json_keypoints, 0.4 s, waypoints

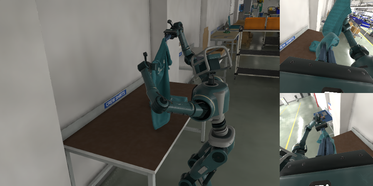R 411 -117 1532, 19 90 -40, 98 -21 0, 2. L 429 86 1373, 8 -97 -24, -100 -8 -1, 4. Base. Camera -243 1630 1829, 43 -83 -37, -90 -44 -5
{"right": {"points": [388.0, -224.7, 1579.3, 400.2, -114.6, 1531.8, 422.2, -119.3, 1531.9]}, "left": {"points": [419.7, 201.9, 1401.6, 417.1, 84.7, 1373.2, 441.1, 86.6, 1373.3]}, "base": [0.0, 0.0, 0.000]}

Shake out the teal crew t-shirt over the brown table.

{"right": {"points": [388.3, -205.5, 1591.1, 398.4, -92.9, 1549.7, 418.1, -96.4, 1549.8]}, "left": {"points": [429.5, 161.5, 1343.1, 423.1, 41.9, 1330.9, 443.1, 42.5, 1331.0]}}
